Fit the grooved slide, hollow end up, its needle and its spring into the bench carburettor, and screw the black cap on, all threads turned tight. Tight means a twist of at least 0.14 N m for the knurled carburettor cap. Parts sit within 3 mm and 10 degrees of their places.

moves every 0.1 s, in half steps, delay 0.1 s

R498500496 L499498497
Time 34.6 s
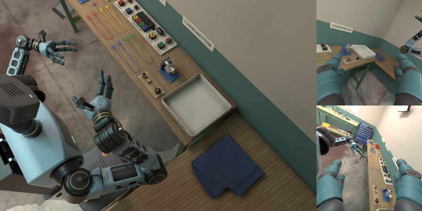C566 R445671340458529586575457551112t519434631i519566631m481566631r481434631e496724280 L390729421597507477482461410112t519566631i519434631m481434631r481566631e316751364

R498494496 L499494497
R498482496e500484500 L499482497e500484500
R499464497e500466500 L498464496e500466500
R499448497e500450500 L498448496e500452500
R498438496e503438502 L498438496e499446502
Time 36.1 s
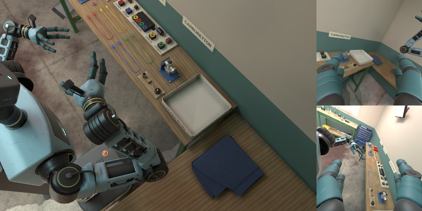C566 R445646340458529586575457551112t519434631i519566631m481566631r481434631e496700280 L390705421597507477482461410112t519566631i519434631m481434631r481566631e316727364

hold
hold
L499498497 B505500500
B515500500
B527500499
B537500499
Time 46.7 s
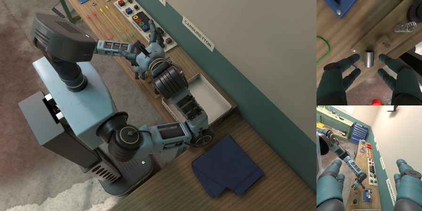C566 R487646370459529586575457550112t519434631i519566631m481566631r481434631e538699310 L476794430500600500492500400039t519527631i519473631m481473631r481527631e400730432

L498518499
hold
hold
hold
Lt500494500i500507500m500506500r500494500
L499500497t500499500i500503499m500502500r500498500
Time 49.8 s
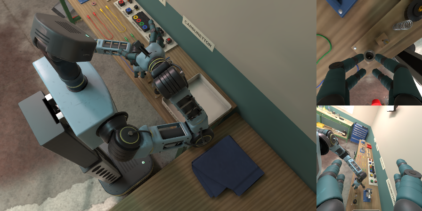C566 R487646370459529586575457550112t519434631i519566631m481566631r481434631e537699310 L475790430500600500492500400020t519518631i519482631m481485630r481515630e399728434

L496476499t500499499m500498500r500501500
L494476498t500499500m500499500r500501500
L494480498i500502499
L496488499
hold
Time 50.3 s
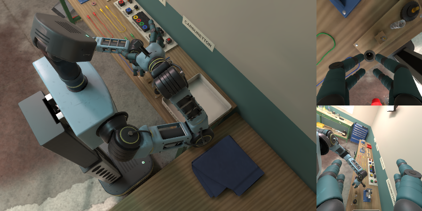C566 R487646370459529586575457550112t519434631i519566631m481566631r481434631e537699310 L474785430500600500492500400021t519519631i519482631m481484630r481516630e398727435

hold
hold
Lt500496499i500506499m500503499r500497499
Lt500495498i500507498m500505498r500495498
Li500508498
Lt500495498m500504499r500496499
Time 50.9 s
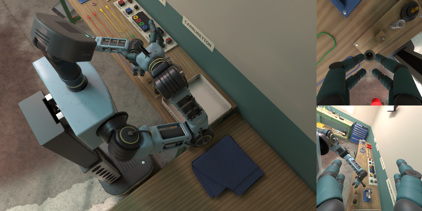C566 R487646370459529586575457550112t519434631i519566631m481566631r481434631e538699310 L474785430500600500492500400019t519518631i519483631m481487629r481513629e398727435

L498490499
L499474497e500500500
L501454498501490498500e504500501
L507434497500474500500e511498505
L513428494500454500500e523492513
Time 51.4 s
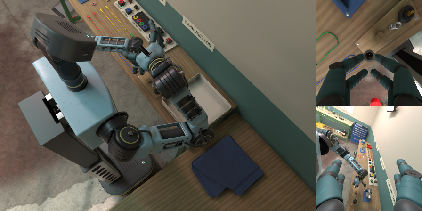C566 R487646370459529586575457550112t519434631i519566631m481566631r481434631e538699310 L475777430501600500500500400012t519515630i519487630m481490628r481511629e398727436

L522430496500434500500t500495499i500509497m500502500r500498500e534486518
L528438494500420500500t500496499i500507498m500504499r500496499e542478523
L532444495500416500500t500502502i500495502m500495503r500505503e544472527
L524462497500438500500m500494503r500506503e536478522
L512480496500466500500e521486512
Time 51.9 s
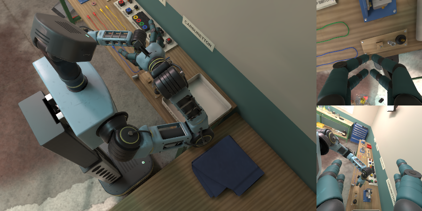C566 R487646370459529586575457550112t519434631i519566631m481566631r481434631e538699310 L480766429501600501546501411010t519514630i519488630m481488630r481512630e405723440

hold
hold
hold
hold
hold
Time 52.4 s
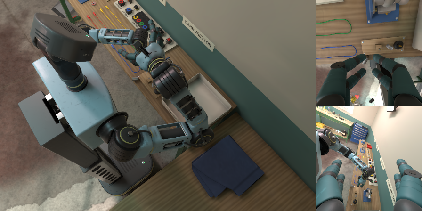C566 R487646370459529586575457550112t519434631i519566631m481566631r481434631e537699310 L481766429500600501551500414014t519515631i519485631m481485631r481515631e406722441

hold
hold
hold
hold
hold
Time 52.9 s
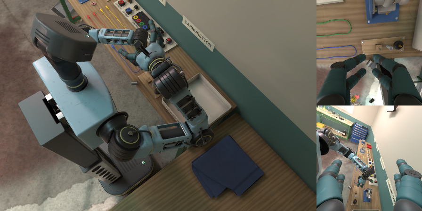C566 R487646370459529586575457550112t519434631i519566631m481566631r481434631e537699310 L481766429500600501551500414014t519515631i519485631m481485631r481515631e406722441

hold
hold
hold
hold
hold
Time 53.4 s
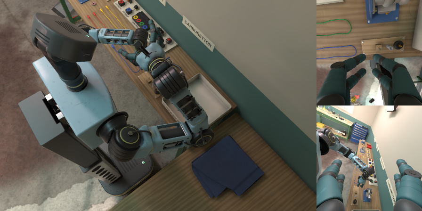C566 R487646370459529586575457550112t519434631i519566631m481566631r481434631e537699310 L481766429500600501551500414014t519515631i519485631m481485631r481515631e406722441

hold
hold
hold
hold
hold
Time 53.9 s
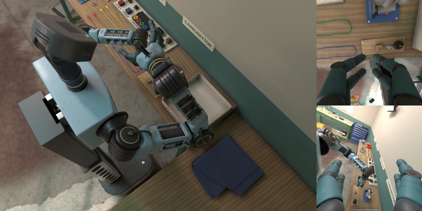C566 R487646370459529586575457550112t519434631i519566631m481566631r481434631e537699310 L481766429500600501551500414014t519515631i519485631m481485631r481515631e406722441

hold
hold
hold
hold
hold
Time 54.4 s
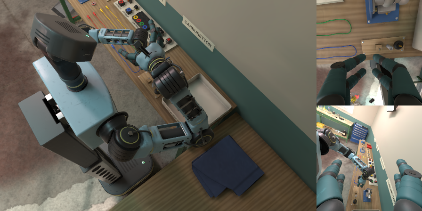C566 R487646370459529586575457550112t519434631i519566631m481566631r481434631e537699310 L481766429500600501551500414014t519515631i519485631m481485631r481515631e406722441

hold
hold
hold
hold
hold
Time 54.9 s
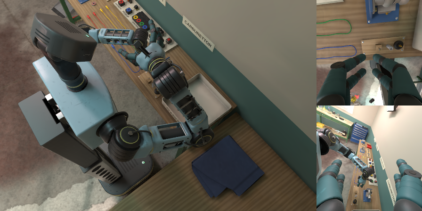C566 R487646370459529586575457550112t519434631i519566631m481566631r481434631e537699310 L481766429500600501551500414014t519515631i519485631m481485631r481515631e406722441

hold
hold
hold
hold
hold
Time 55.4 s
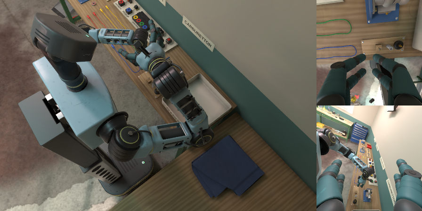C566 R487646370459529586575457550112t519434631i519566631m481566631r481434631e537699310 L481766429500600501551500414014t519515631i519485631m481485631r481515631e406722441

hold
L483500496t500510500i500490500m500490500r500510500
L464500496501498498500t500513500i500487500m500487500r500513500
L438502492502496497500
L416504492503494495500i500494500
L396508494504494493500
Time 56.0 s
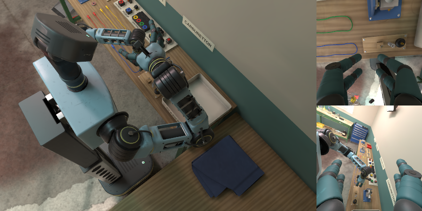C566 R487646370459529586575457550112t519434631i519566631m481566631r481434631e537699310 L475766428502600502552500415037t519527631i519474631m481474631r481526631e397720442

L384516495504494493500
L380526500504494493500
L383538506503494495500
L391548512503496495500
L401558518502496497500
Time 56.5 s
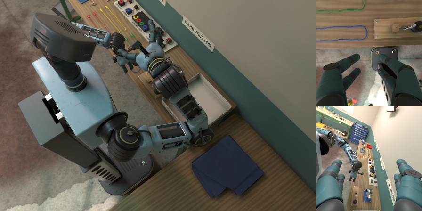C566 R486646370459529586575457550112t519434631i519566631m481566631r481434631e537700310 L451771428507600505556500417039t519528631i519473631m481473631r481528631e373701444

L409564521503496495500
L416566526503496495500
L422562523502496497500
L433554521502496497500
L450540515
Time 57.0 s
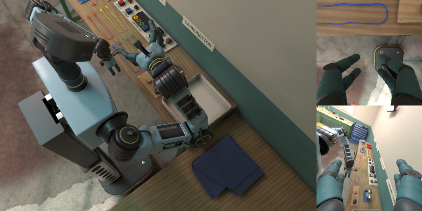C566 R487646370459529586575457550112t519434631i519566631m481566631r481434631e537700310 L433785433510599508559500419039t519528631i519473631m481472631r481528631e368685446

L465528510501498498500
L479516503
hold
hold
hold
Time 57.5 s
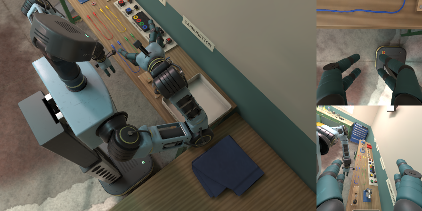C566 R487646370459529586575457550112t519434631i519566631m481566631r481434631e537700310 L427790435511599508560500420039t519528631i519473631m481472631r481528631e368683446

L498498499
hold
L497504501501500498500t500512500i500488500m500488500r500512500
L494514506502500497500t500520500i500479500m500479500r500521500
L487530513503500495500
L480548523506500492500
L472568534509500489500
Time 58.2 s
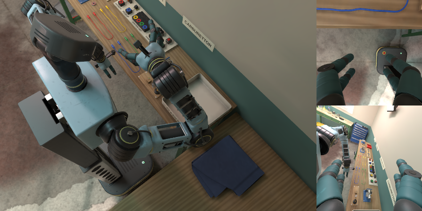C566 R487646370459529586575457550112t519434631i519566631m481566631r481434631e537700310 L426794438513599510560500420077t519547631i519454631m481454631r481546632e367685446

L464586543512500486500
L463596545511500483500e474562466
L462598547511502483500e457584438
L458598549513500484500e448596415
L449600555516498484500e457600406
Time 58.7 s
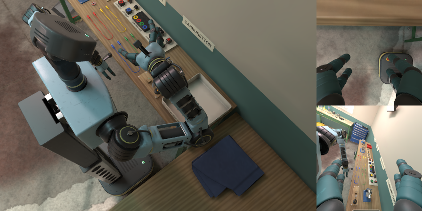C566 R487646370459529586575457550112t519434631i519566631m481566631r481434631e537700310 L420812446523596515559499419079t519548631i519452631m481452631r481548631e362699437

L446604556516498484500e475600407
L451602552516498484500e498596420
L459594547514498486500e518586440
L468578537511500488500e530568462
L477560528508500491500
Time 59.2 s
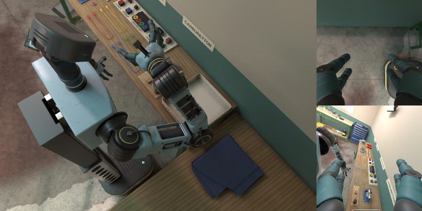C566 R487646370459529586575457550112t519434631i519566631m481566631r481434631e537700310 L411833458534591524560499420080t519548631i519452631m481452631r481548631e361717423

L484538521507500493500
L489522512
L494510506
hold
hold
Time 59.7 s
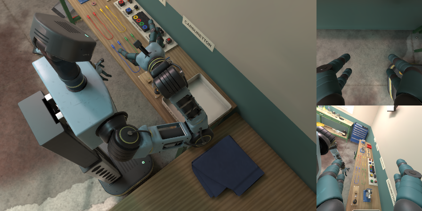C566 R487646370459529586575457550112t519434631i519566631m481566631r481434631e537700310 L408840461537589527559500420080t519548631i519452631m481452631r481548631e365722422

hold
B499501500
B494507500
B485518500
B476530499
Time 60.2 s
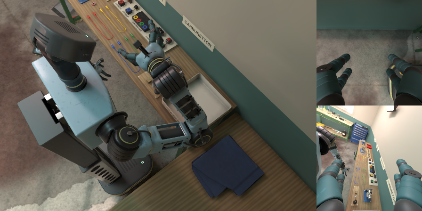C566 R483646371459529587576458550112t519434631i519566631m481566631r481434631e533699311 L403839463536589528559501420080t519548631i519452631m481452631r481548631e361722423

B469539499
B465543499
L496502502 B464543499
B468540499
B474533500
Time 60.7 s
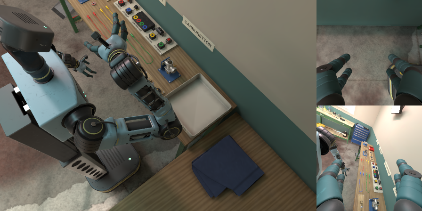C566 R453646379460530587575457550112t519434631i519566631m481566631r481434631e505700318 L376840470538589527559499419080t519548631i519452631m481452631r481548631e334722431

B482522500
B491510500
hold
hold
hold
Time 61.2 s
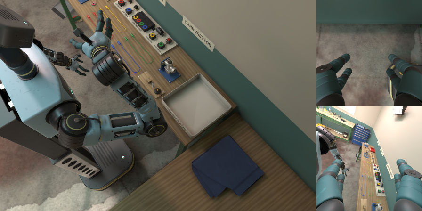C566 R448646379459529587576457550112t519434631i519566631m481566631r481434631e498700320 L369840472537589527559500419080t519548631i519452631m481452631r481548631e326722433

hold
hold
hold
hold
hold
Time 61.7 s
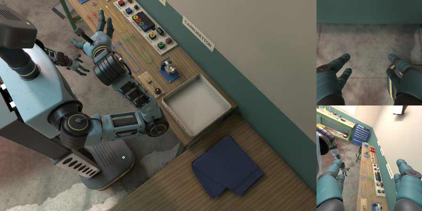C566 R447646380459529587575457550112t519434631i519566631m481566631r481434631e498700320 L369840472537589527559500419080t519548631i519452631m481452631r481548631e326722433

L506486494500504500500
L510472492499508497500
L515450488497514493500
L523432484497518491500
L532408478496524488500
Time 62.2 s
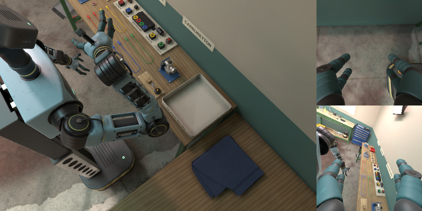C566 R447646380459529587575457550112t519434631i519566631m481566631r481434631e498700320 L372831470542588523552497415080t519548631i519452631m481452631r481548631e323716436

L539390473496530485500
L546376471495534482500
L548374467494534479500
L542396470495528482500e505406551
L531426475497522486500e512432539
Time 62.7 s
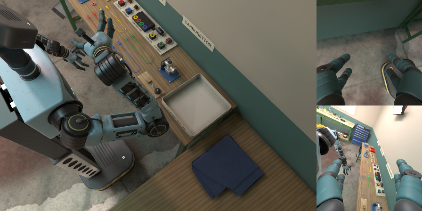C566 R447646380459529587575457550112t519434631i519566631m481566631r481434631e498700320 L381808465555583510532490406080t519548631i519452631m481452631r481548631e318696445

L521448483499514490500
L516456487498512492500
L520458477495512489500e548446554
L518460483498512492500e593434581
L516460491502510494500e603432580
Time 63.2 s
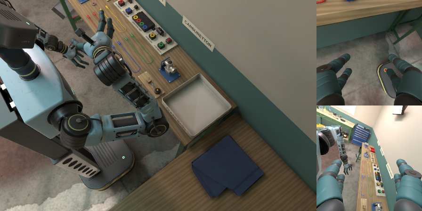C566 R447646380460529587575457550112t519434631i519566631m481566631r481434631e498700320 L385799461562579503522486404080t519548631i519452631m481452631r481548631e325685454

Re501500498 L523440491504514491500e602426563
L534412477503520485500e584418539
L548392460503526478500e570414525
L556386448502528475500e554414512
L565392435502530475500e541430503
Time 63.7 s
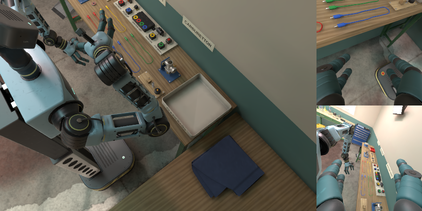C566 R447646380459529587575457550112t519434631i519566631m481566631r481434631e498699320 L393783456569572496507487401080t519548631i519452631m481452631r481548631e343667464

L570402427503528473500e532444499
L575412420502528472500
L577418417502526472500
L578422415503524471500
L578422412504524472500
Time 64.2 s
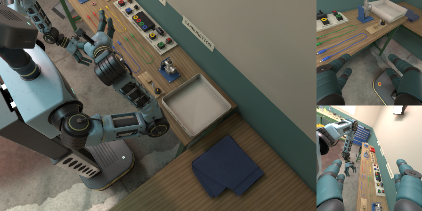C566 R447646380459529587575457550112t519434631i519566631m481566631r481434631e498699320 L409764441579559483486490401080t519548631i519452631m481452631r481548631e347658463

L575424416504522472500e492498497
L572428421506520473500e489506498
L563438431504516476500e488514499
L551448441504514479500
L537462455503510485500
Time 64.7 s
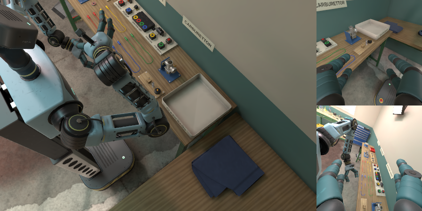C566 R447646380459529587575457550112t519434631i519566631m481566631r481434631e498699320 L423750426585545475473498404080t519548631i519452631m481452631r481548631e345659462

L524474471501506488500
L512484482500504493500
hold
hold
hold
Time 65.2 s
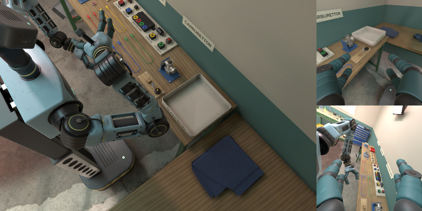C566 R447646380459529587575457550112t519434631i519566631m481566631r481434631e498699320 L426746422587541472469500405080t519548631i519452631m481452631r481548631e343661462

hold
R498500496 L499500497
R498504496 L499504497
R498510496e499512502 L499512497e502512501
R499518497e501520503 L498520499e503518499
R499528497e501530503 L499526497e503526499
R499536497e499536502 L501534498e503534499
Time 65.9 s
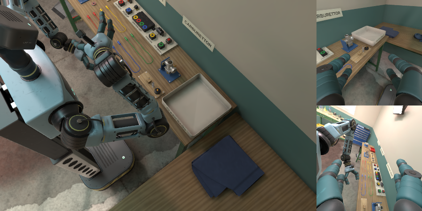C566 R447649380459529587575457550112t519434631i519566631m481566631r481434631e498702320 L426749422587541472470500405080t519548631i519452631m481452631r481548631e344664463

R498544496e499544502 L499542497e500544500
R498550496e500552500 L499550497e500552500
R498558496e498560499 L499558497e497560501
R499564497e498566496 L499564497e494570501
R499566497e496568495 L498566499e493570500
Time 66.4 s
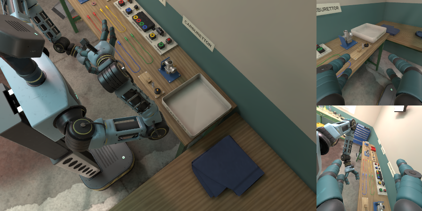C566 R447660380459529587575457550112t519434631i519566631m481566631r481434631e498714320 L426760422587541472470500405080t519548631i519452631m481452631r481548631e343675463

R499562497e498564496 L498562499e494566501
R498558496e498558499 L499558497e497560501
R498554496e500556500 L499554497e500554500
R498554496e500554500 L499554497e500554500
R499554497e500554500 L499554497e500554500
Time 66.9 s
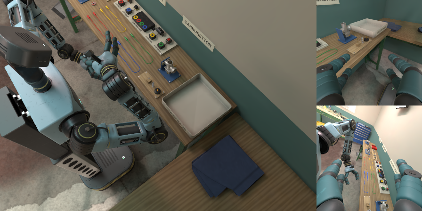C566 R447672380459529587575457550112t519434631i519566631m481566631r481434631e497726319 L427772422587541472470500405080t519548631i519452631m481452631r481548631e343688463

R499554497e500556500 L499554497e500556500
R499556497e498558499 L498556499e498556499
R499554497e500556500 L497554498e500554500
R499556497e500556500 L497554498e500556500
R498556496e500558500 L499556497e500558500
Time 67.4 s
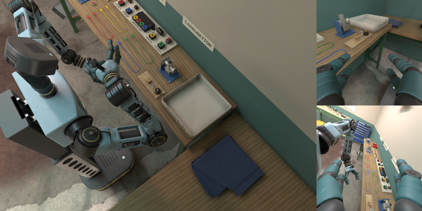C566 R447684380459529587575457550112t519434631i519566631m481566631r481434631e497738319 L426785422587541472470500405080t519548631i519452631m481452631r481548631e342700463

R498556496e500556500 L499554497e500556500
R499556497e500558500 L499556497e500558500
R499554497e500556500 L499554497e502554501
R499552497e500554500 L499554497e502554501
R499550497e500552500 L498552499e500552500
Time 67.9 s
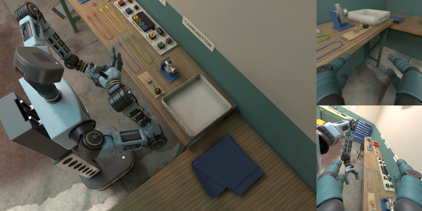C566 R447696380459529587575457550112t519434631i519566631m481566631r481434631e497750319 L426797422587541472470500405080t519548631i519452631m481452631r481548631e343712463

R498550496e500552500 L498550499e500550500
R498550496e500552500 L498550499e500550500
R498550496e500552500 L499548497e500550500
R499550497e500552500 L499548497e500550500
R499554497e498554499 L499552497e498554499
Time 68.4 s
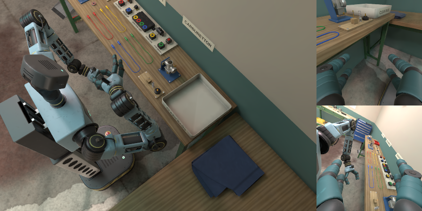C566 R447707380459529587575457550112t519434631i519566631m481566631r481434631e497761319 L426807422587541472470500405080t519548631i519452631m481452631r481548631e343723463

R499552497e500554500 L499552497e500552500
R499554497e500554500 L498554499e500554500
R499554497e499554502 L500554500e500554500
R498554499e500556500 L498554499e500556500
R498552499e500554500 L499552497e500554500
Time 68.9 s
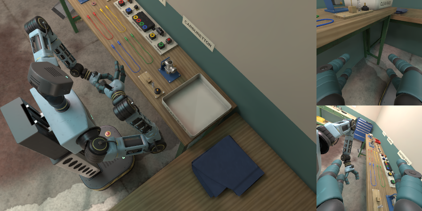C566 R447717380459529587575457550112t519434631i519566631m481566631r481434631e497772319 L426818422587541472470500405080t519548631i519452631m481452631r481548631e343734463

R499552497e500554500 L499552497e500552500
R499554497e500554500 L499552497e500554500
R499554497e500556500 L499554497e500554500
R499556497e500556500 L498556499e500556500
R499558497e500558500 L498558499e500560500
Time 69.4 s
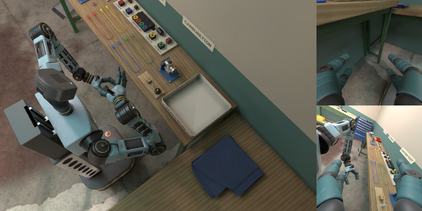C566 R447730380459529587575457550112t519434631i519566631m481566631r481434631e498783319 L426830422587541472470500405080t519548631i519452631m481452631r481548631e343745463

R498558496e500558500 L500556500e500558500
R498556496e500558500 L501554498e500556500
R499552497e501552503 L499552497e503552499
R499546497e501546506 L499546497e507544500
R499538497e503540507 L498538499e507534500
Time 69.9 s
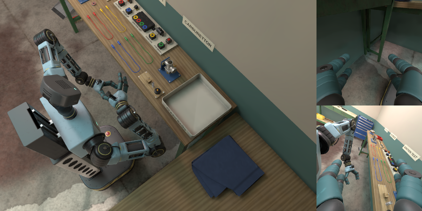C566 R447741380459529587575457550112t519434631i519566631m481566631r481434631e498795320 L426841422587541472470500405080t519548631i519452631m481452631r481548631e343757463

R498530499e502530504 L500530500e506528499
R498522499e502522501 L500522500e502522501
R499514497 L499514497
hold
hold
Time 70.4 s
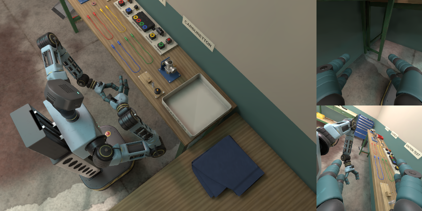C566 R447746380459529587575457550112t519434631i519566631m481566631r481434631e498799320 L426846422587541472470500405080t519548631i519452631m481452631r481548631e344761463

hold
hold
hold
R498506499e499506502 L498506499e500506500
R497514498e499514502 L498512499e500512500
R497522498e500524500 L500522500e500522500
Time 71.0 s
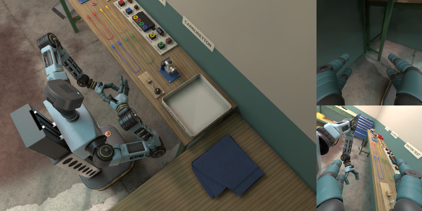C566 R447747380459529587575457550112t519434631i519566631m481566631r481434631e498800320 L426847422587541472470500405080t519548631i519452631m481452631r481548631e343762463

R499530497e500530500 L500528500e500530500
R499536497e500538500 L501538498e500538500
R499544497e500546500 L499544497e500546500
R499552497e498554499 L499552497e497554501
R499560497e498562496 L498560499e494564501
